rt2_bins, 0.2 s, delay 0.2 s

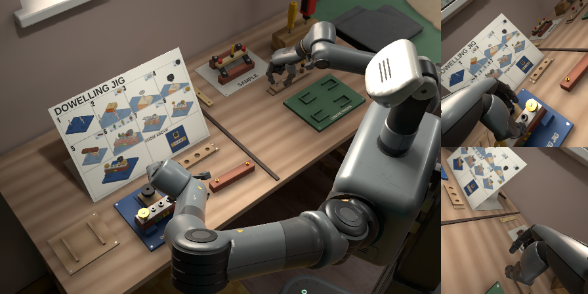R 442 -399 124, 0 0 -100, 100 6 0, 14, tips 17 25 123, 25 67 125, 6 44 75, -13 40 67. L 540 125 111, 0 0 -100, -77 64 0, 43, tips 17 -17 124, 26 -76 124, 6 -76 125, -13 -40 66. Base. Camera 55 770 1226, 29 -58 -76, -89 -46 1

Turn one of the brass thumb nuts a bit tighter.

0 128 128 128 128 128 128 219 128 128 128 128 128 128 128 128 128 128 128 128 135 143 127 129 128 172 140 128 128 128 128 128 128 128 128 128 128 128 128 128 128 128
